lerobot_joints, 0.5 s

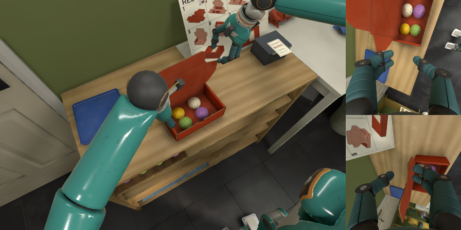R joints 102 35 -73 61 92 -72 -141, 650 -33 1011, 28 24 -93, -95 -11 -31, 39, tips 0 -29 145, 12 28 147, -12 28 147. L joints 74 72 -46 110 -97 84 -114, 514 239 1019, 32 -14 -94, -93 -24 -28, 41, tips 0 30 146, 12 -29 147, -12 -29 147. Torso joints 469. Base. Camera 223 304 1531, 46 -16 -88, -41 -91 -5
{"right_j1.pos": 102.0, "right_j2.pos": 35.4, "right_j3.pos": -73.4, "right_j4.pos": 60.5, "right_j5.pos": 91.7, "right_j6.pos": -71.7, "right_j7.pos": -141.3, "right_grip.pos": 31, "right_thumb_x.pos": 0.0, "right_thumb_y.pos": -28.8, "right_thumb_z.pos": 145.5, "right_index_x.pos": 11.5, "right_index_y.pos": 27.8, "right_index_z.pos": 146.7, "right_middle_x.pos": -11.5, "right_middle_y.pos": 27.6, "right_middle_z.pos": 146.8, "left_j1.pos": 74.3, "left_j2.pos": 72.4, "left_j3.pos": -45.6, "left_j4.pos": 109.8, "left_j5.pos": -97.2, "left_j6.pos": 83.7, "left_j7.pos": -113.8, "left_grip.pos": 33, "left_thumb_x.pos": 0.0, "left_thumb_y.pos": 29.6, "left_thumb_z.pos": 145.7, "left_index_x.pos": 11.5, "left_index_y.pos": -28.6, "left_index_z.pos": 146.9, "left_middle_x.pos": -11.5, "left_middle_y.pos": -28.6, "left_middle_z.pos": 146.7, "t1.pos": 469.3, "forward.pos": 0.0, "left.pos": 0.0, "turn_left.pos": 0.0}

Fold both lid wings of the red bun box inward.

{"right_j1.pos": 101.9, "right_j2.pos": 35.6, "right_j3.pos": -73.4, "right_j4.pos": 60.9, "right_j5.pos": 91.6, "right_j6.pos": -71.5, "right_j7.pos": -141.0, "right_grip.pos": 31, "right_thumb_x.pos": 0.0, "right_thumb_y.pos": -29.3, "right_thumb_z.pos": 146.2, "right_index_x.pos": 11.5, "right_index_y.pos": 27.8, "right_index_z.pos": 147.0, "right_middle_x.pos": -11.5, "right_middle_y.pos": 27.9, "right_middle_z.pos": 146.8, "left_j1.pos": 80.0, "left_j2.pos": 61.9, "left_j3.pos": -48.8, "left_j4.pos": 83.1, "left_j5.pos": -98.7, "left_j6.pos": 82.2, "left_j7.pos": -139.2, "left_grip.pos": 32, "left_thumb_x.pos": 0.0, "left_thumb_y.pos": 28.7, "left_thumb_z.pos": 145.7, "left_index_x.pos": 11.5, "left_index_y.pos": -27.9, "left_index_z.pos": 146.9, "left_middle_x.pos": -11.5, "left_middle_y.pos": -27.9, "left_middle_z.pos": 146.7, "t1.pos": 469.3, "forward.pos": 0.0, "left.pos": 0.0, "turn_left.pos": 0.0}
